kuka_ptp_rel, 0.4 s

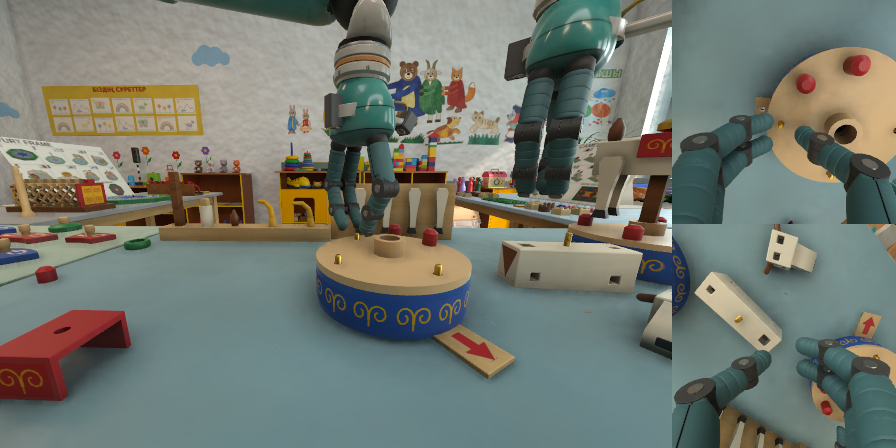R joints 144 77 -96 121 112 -82 -69, 441 -169 122, 0 1 -100, -76 65 1, 22, tips 0 -20 145, 12 18 146, -12 19 147. L joints 136 48 -89 106 -76 81 -60, 463 15 74, 1 1 -100, -82 -57 -1, 19, tips 0 18 145, 12 -17 146, -12 -17 147. Torso joints 298. Base. Head 6 12. Camera 178 10 128, 97 11 -21, 11 -99 0

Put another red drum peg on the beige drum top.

R: GRIP(21.7)
L: PTP_REL {A1 0.09, A2 0.00, A3 0.28, A4 -0.40, A5 0.72, A6 0.38, A7 -0.41}
L: GRIP(18.3)
